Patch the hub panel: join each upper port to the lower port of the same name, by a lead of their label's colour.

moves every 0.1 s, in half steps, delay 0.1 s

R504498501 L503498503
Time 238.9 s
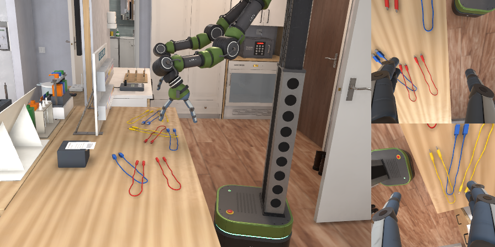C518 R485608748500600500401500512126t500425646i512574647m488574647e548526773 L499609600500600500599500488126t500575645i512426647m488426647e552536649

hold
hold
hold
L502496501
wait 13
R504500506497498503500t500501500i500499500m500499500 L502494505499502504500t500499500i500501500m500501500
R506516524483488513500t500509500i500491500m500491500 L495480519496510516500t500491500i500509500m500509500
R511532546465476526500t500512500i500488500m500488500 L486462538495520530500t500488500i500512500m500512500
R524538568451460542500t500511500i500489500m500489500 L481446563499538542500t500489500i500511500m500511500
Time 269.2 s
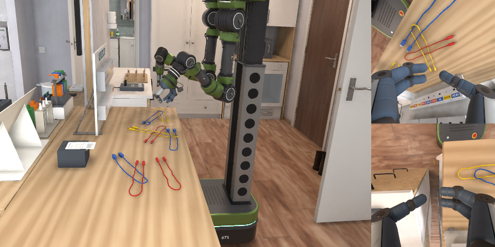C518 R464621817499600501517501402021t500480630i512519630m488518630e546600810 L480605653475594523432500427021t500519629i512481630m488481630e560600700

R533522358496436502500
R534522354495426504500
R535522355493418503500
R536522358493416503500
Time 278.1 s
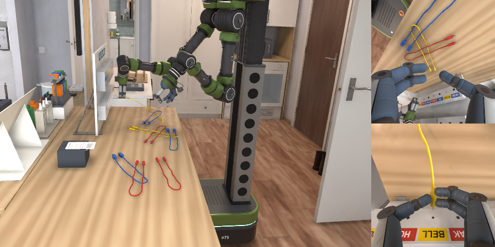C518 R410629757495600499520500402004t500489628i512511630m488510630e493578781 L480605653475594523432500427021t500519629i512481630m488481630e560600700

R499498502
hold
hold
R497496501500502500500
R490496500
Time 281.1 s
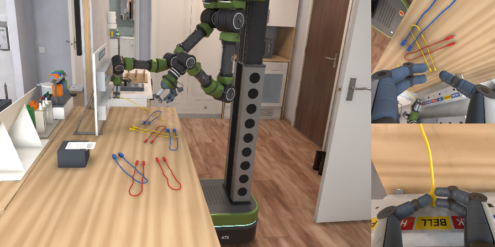C518 R402629756493600498519500402004t500490628i512511630m488510631e486572779 L480605653475594523432500427021t500519629i512481630m488481630e560600700

R474498499t500518486m500481487
R477496499i500480486
Rt500518487
R490496501
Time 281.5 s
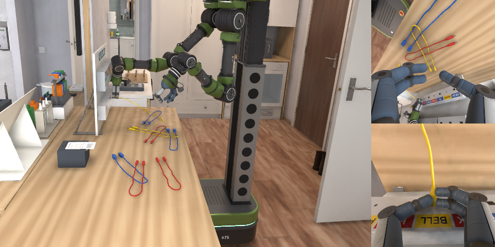C518 R400629756491600498519500402002t500491626i512511630m488510631e485570779 L480605653475594523432500427021t500519629i512481630m488481630e560600700

R494496501
hold
R496496499
hold
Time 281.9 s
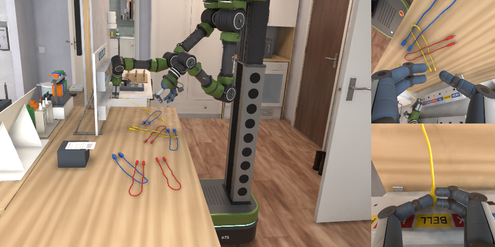C518 R400629756491600498519500402002t500491626i512511630m488510631e485571779 L480605653475594523432500427021t500519629i512481630m488481630e560600700

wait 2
Rt500514491i500484490m500485490
Rt500505497i500494497m500494497
Rt500499500i500501500m500501500
Rt500498500i500502500m500502500
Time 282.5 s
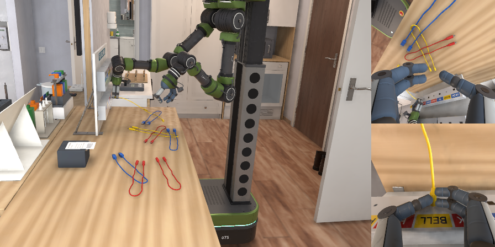C518 R400629756490600498519500402002t500491626i512511630m488510631e486571779 L480605653475594523432500427021t500519629i512481630m488481630e560600700

Rt500497500i500503500m500504500
Rt500496500i500504500m500505500
Rt500492502i500506500m500508500
Rm500508500
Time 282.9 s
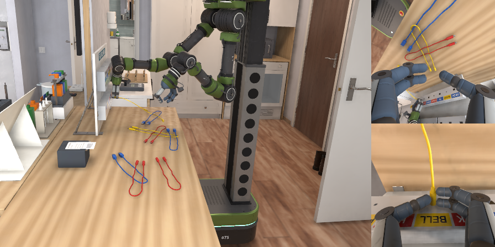C518 R400629756490599498519500402009t500487627i512514631m488513631e485571779 L480605653475594523432500427021t500519629i512481630m488481630e560600700

Rt500496502i500502500m500507500
Rm500502500
R499496502m500499500
R516480506
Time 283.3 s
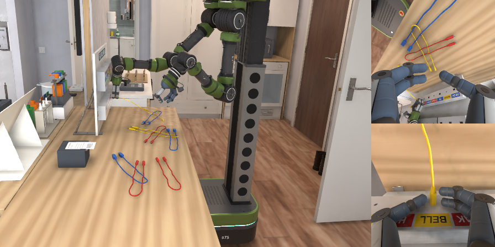C518 R400629756490600498519500402022t500481629i512518631m488521631e485571779 L480605653475594523432500427021t500519629i512481630m488481630e560600700

R537460510m500498500
R569448520499500502500
R591444533499496504500
R608448551497488508500
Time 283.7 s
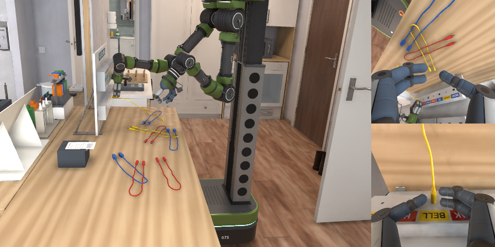C518 R404625757490599498519500402021t500481629i512518631m488519631e490576780 L479606653475594523432500427021t500519629i512481630m488481630e560600700

R613456572499480509500
R609464595498474506500
R603468615499468504500
R594470633498460506500
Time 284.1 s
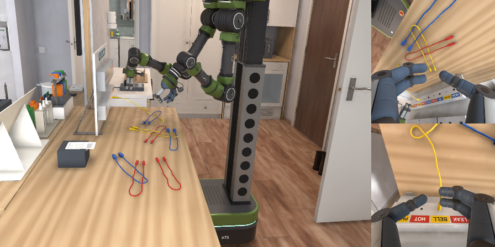C518 R420617766485599496527500404020t500481629i512518631m488519631e506589789 L480605653475594523432500427021t500519629i512481630m488481630e560600700

R588472641496454509500
R583472648494450513500
R580474650493448514500
R577474651493446514500
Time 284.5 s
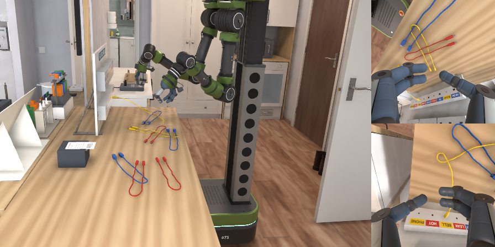C518 R436613790482598488552499415020t500481629i512518631m488519631e530599806 L480605653475594523432500427021t500519629i512481630m488481630e560600700

R574474649491448513500
R572474647491452513500
R568474642492456512500
R563478629493464510500
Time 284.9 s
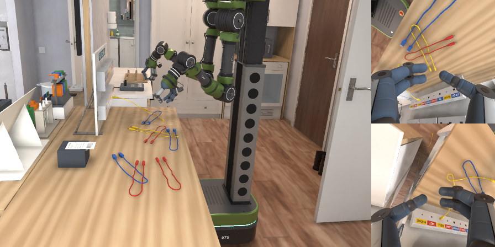C518 R446609811481596479572499430020t500481629i512518631m488519631e543600810 L480605653475594523432500427021t500519629i512481630m488481630e560600700

R555480615496472507500
R546484593497482505500
R536486572
R523492545
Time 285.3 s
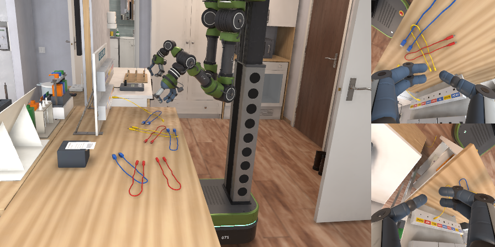C518 R455606830481594472583500444020t500481629i512518631m488519631e547600809 L480605653475594523432500427021t500519629i512481630m488481630e560600700

hold
R506498509
hold
hold
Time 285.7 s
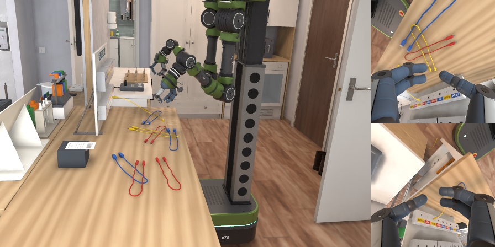C518 R457605835481594471584500445020t500481629i512518631m488519631e547600809 L480605653475594523432500427021t500519629i512481630m488481630e560600700

hold
R502496501 L503496499
R503486499e497486501 L503486499e500486500
R503470499e499470502 L503470499e500470500
R503452499e496454502 L502452501e498454499
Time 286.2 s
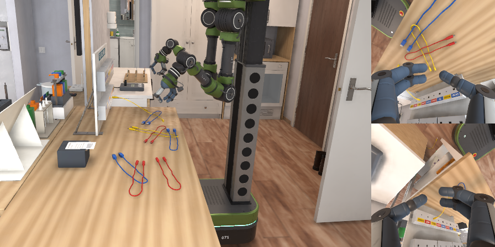C518 R457603836481594471584500445020t500481629i512518631m488519631e547599810 L480604653475594523432500427021t500519629i512481630m488481630e560599700

R502436501e492448504 L502436501e495448497
R502432501e489444505 L502432501e493444496
R502436501e493444503 L502436501e495444497
R503442499e497444501 L502442501e498444499
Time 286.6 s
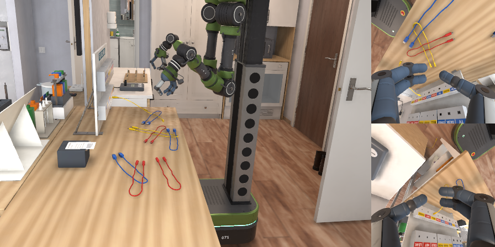C518 R457594836481594471584500445020t500481629i512518631m488519631e546593810 L480595653475594523432500427021t500519629i512481630m488481630e559593700

R503444499e500444500 L503446499e500444500
R503446499e500444500 L503446499e502444501
R503446499e500444500 L503446499e502444501
R503444499e499444502 L502444501e500444500
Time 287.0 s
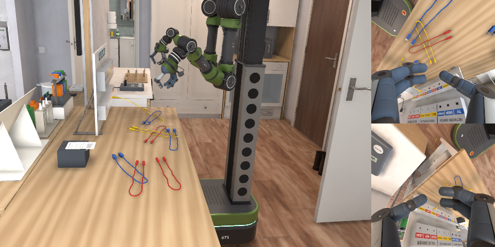C518 R457585836481594471584500445020t500481629i512518631m488519631e546581810 L480585653475594523432500427021t500519629i512481630m488481630e559581700

R502444501e499444502 L502444501e500444500
R502448501e501444498 L502448501e502444501
R502460501e507446497 L503458499e506446506
R503476499e507462497 Le506462506
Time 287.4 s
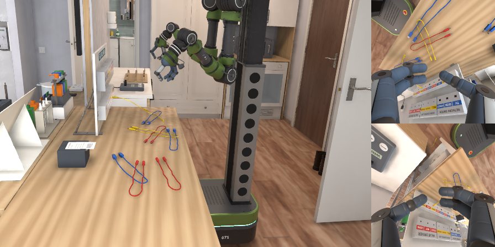C518 R457577836481594471584500445020t500481629i512518631m488519631e546575810 L480578653475594523432500427021t500519629i512481630m488481630e559575700

R503488499
hold
hold
hold
B500497500
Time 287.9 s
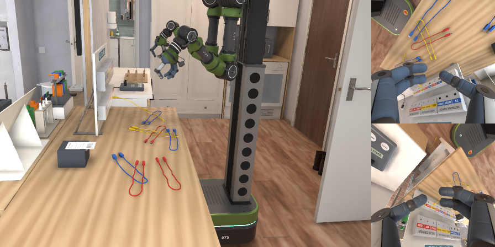C518 R457575836481594471584500445020t500481629i512518631m488519631e547570809 L480576653475594523432500427021t500519629i512481630m488481630e560570700

B500487500
B500473500
B499459500
B499450500
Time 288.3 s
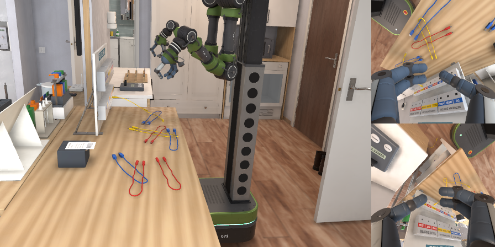C518 R457574841481594472584501445020t500481629i512518631m488519631e546570820 L479576659475594524432500427021t500519629i512481630m488481630e559570711

B499445499
B499444499
B499448500
B500456500
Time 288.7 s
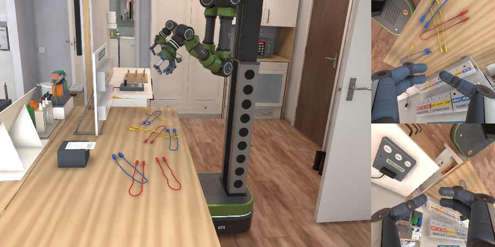C518 R454575866481594471583500445020t500481629i512518631m488519631e544570838 L476575683475594523432500427021t500519629i512481630m488481630e557570729

B500467500
B500480500
hold
hold
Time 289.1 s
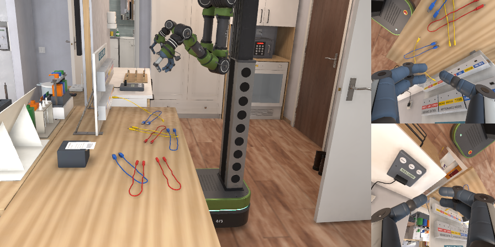C518 R452575881481594471584500445020t500481629i512518631m488519631e542570853 L474575698475594523432500427021t500519629i512481630m488481630e555570744

L494524498500494500500 B500500500
L482546512500486500500
L471564529498468499500
L468574534497452498500
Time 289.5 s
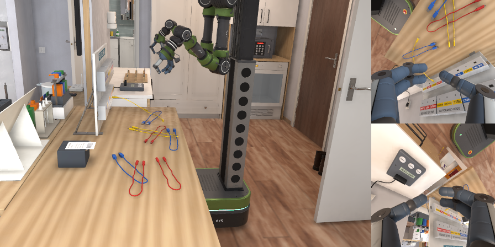C518 R453575879481594472584501445020t500481629i512518631m488519631e542570854 L474579697475594523434500425021t500519629i512481630m488481630e556570746

L468574529497440498500
L470572523497436498500
L472568517497432498500
L474564517497430498500
